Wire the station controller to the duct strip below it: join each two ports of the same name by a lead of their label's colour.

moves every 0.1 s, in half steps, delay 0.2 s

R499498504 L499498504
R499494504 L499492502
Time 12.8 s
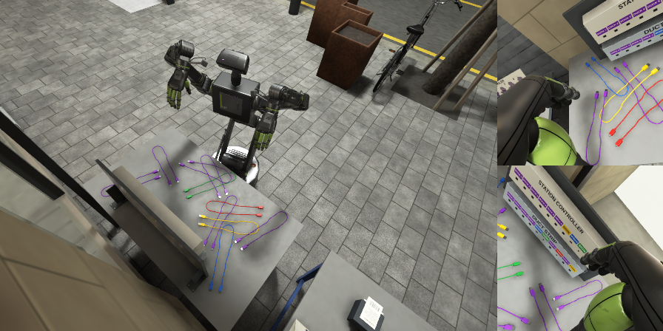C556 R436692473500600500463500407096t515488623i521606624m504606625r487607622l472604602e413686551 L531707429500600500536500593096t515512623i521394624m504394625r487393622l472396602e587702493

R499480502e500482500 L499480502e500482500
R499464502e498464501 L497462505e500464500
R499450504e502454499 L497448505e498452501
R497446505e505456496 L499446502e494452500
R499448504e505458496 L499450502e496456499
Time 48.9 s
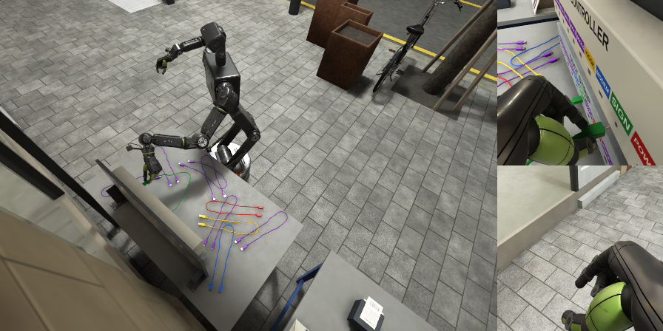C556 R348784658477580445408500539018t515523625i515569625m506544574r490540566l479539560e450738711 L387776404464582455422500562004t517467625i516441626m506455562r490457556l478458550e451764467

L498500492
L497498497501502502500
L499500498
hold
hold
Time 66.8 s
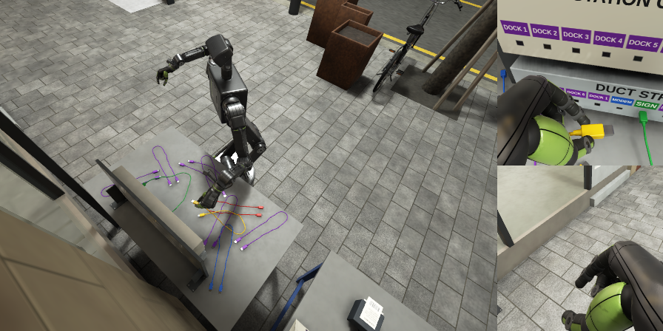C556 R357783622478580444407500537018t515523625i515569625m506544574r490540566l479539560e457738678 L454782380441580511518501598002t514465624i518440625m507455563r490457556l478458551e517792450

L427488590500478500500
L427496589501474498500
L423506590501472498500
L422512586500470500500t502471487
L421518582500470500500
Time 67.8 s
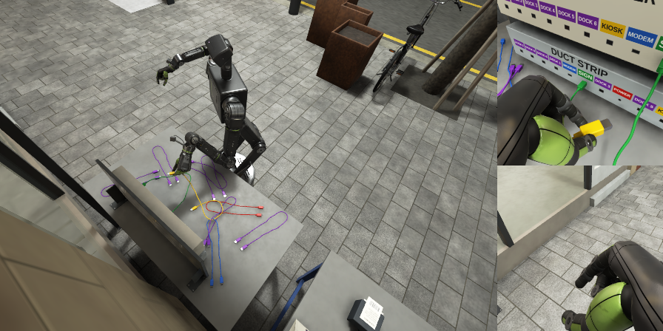C556 R357784623478580444407500537018t515523625i515569625m506544574r490540566l479539560e457738678 L413783427442580483472500596002t518465624i516440625m507455563r490457556l478458551e483801464

L410550552498470499500t500487496e422492563
L411554537498470499500l501500500
L414562518500472500500m500501501
L416566496502472499500t503484494i503516494
L428566466502470499500t503481493i503519493
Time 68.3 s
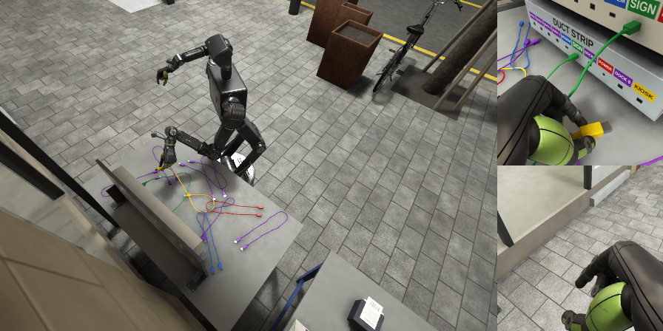C556 R357784623478580444407500537018t515523625i515569625m506544574r490540566l479539560e457738678 L389797439450580468447501585003t515465624i516440625m507454562r490456555l478458550e462799480

L444560439500470500500t503478492i504522491
L470548415500472500500t503476490i505525489
L495534408500474500500t503473488i505527487
L512518416502482501500t504471486i506530485
L520506438502492501500t504471487
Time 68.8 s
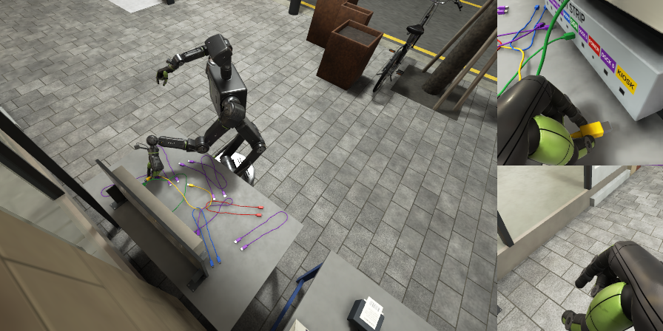C556 R357784623478580444407500537018t515523625i515569625m506544574r490540566l479539560e457738678 L374812425460580456426501568002t516465624i516440625m507455563r490456555l478458550e447787479

L516500467t504474489i505527487
L509500487t502482494i503520493m499499499
Lt501487496i502514495
hold
hold
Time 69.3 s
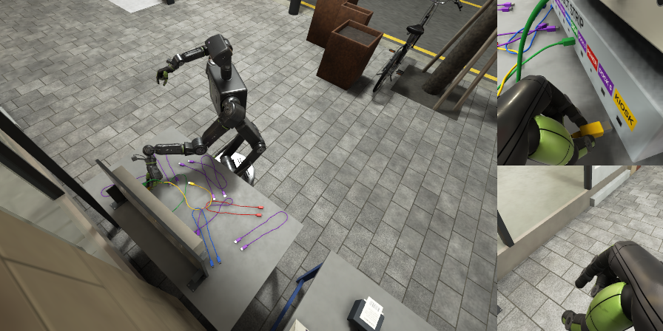C556 R357784623478580444407500537018t515523625i515569625m506544574r490540566l479539560e458738678 L376814414462580454423500563003t516465624i516440625m507455562r490456555l478458550e447786475

Lm500500501
hold
L506498498
hold
hold
L501498498
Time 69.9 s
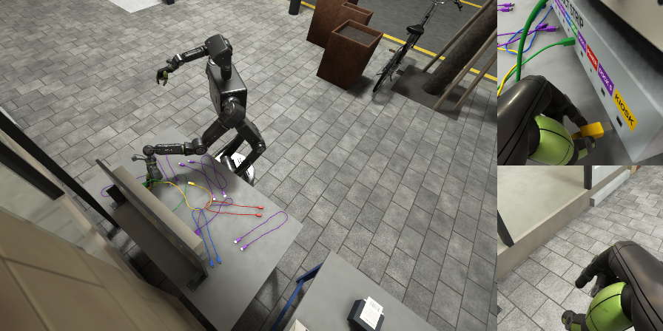C556 R357784623478580444407500537018t515523625i515569625m506544574r490540566l479539560e457738678 L377814414463581454423500563003t516466625i516440625m506454563r490456555l478458550e447786475

hold
L501498496497498503500
L498500492493496506500
L495500491493496506500
L493500489
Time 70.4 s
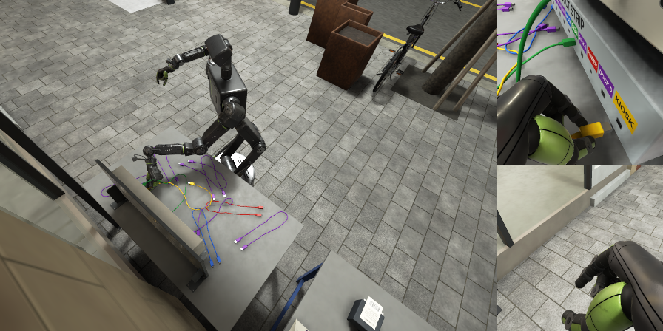C556 R357784623478580444407500537018t515523625i515569625m506544574r490540566l479539560e457738678 L376814413462579452422500562003t516466624i516440625m506454563r490456555l478458550e447786475

L496498493
L499498496
hold
hold
hold
L501498498502498499500
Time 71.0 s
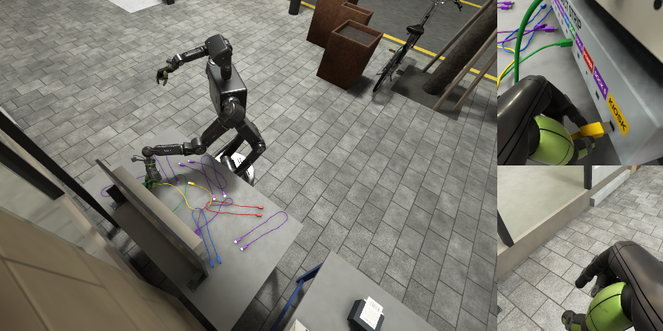C556 R357784623478580444407500537018t515523625i515569625m506544574r490540566l479539560e458738678 L375814411461577450421500561003t516466624i516440625m506454563r490456555l478458550e446785474

L501498496
L498498494
L498498492
L495498491
L495498491
L493498489502500501500t503484495i503516495
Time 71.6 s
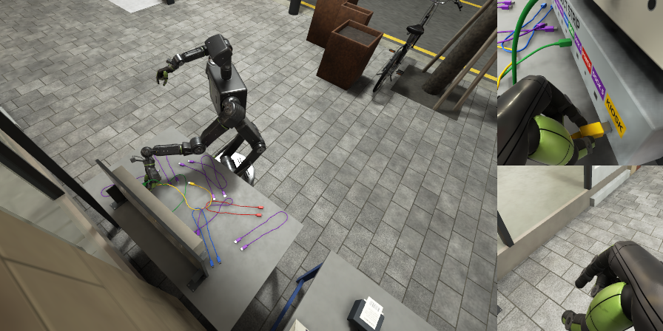C556 R357784623478580444407500537018t515523625i515569625m506544574r490540566l479539560e458738678 L374814410462578450421500561003t516466624i516440625m506454563r490456555l478458550e445783474

L489498489504500505500t504481494i503519493
L486498487504500507500t505478492i504522491
L488498487504500505500t505477491i505526489
L489498489501502504500t506474489i506529487
L491498490t507472487i506531485
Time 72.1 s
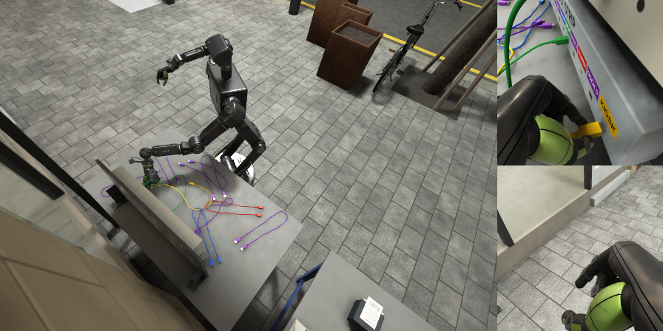C556 R357784623478580444407500537018t515523625i515569625m506544574r490540566l479539560e457738678 L373814409461578452420497560002t514464624i515439626m506454563r490456555l478458550e443781473

hold
hold
L487496489504502501500
L484496486507502502500
L486496487505502503500t505472487
